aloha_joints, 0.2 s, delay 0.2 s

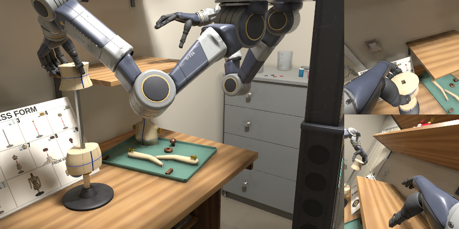R joints 3 37 12 117 57 -94 -19, 484 -96 465, 38 55 -74, 57 49 66, 96, tips 15 -12 123, 21 106 124, 4 106 125, -13 107 122, -28 104 102. L joints 64 67 -34 76 80 -100 0, 501 397 412, -6 -47 -88, -99 12 0, 54, tips 14 -9 124, 21 -79 125, 4 -78 125, -13 -74 122, -28 -75 109. Torso joints 698. Base. Camera -227 1043 560, 51 -81 -30, -85 -52 -3
[1.124, 1.164, -0.589, 1.321, 1.393, -1.739, 0.000, 0.57, 0.014, -0.009, 0.124, 0.021, -0.079, 0.125, 0.004, -0.078, 0.125, -0.013, -0.074, 0.122, -0.028, -0.075, 0.109, 0.061, 0.647, 0.216, 2.050, 0.991, -1.643, -0.337, 1.00, 0.015, -0.012, 0.123, 0.021, 0.106, 0.124, 0.004, 0.106, 0.125, -0.013, 0.107, 0.122, -0.028, 0.104, 0.102, 0.698, 0.000, 0.000, 0.000]

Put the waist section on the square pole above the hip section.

[1.150, 1.043, -0.630, 1.347, 1.340, -1.682, -0.077, 0.41, 0.015, -0.028, 0.122, 0.020, -0.069, 0.124, 0.004, -0.072, 0.124, -0.013, -0.072, 0.121, -0.028, -0.075, 0.109, 0.061, 0.648, 0.216, 2.050, 0.990, -1.643, -0.337, 1.00, 0.015, -0.012, 0.123, 0.021, 0.106, 0.124, 0.004, 0.106, 0.125, -0.013, 0.107, 0.122, -0.028, 0.104, 0.102, 0.698, 0.000, 0.000, 0.000]
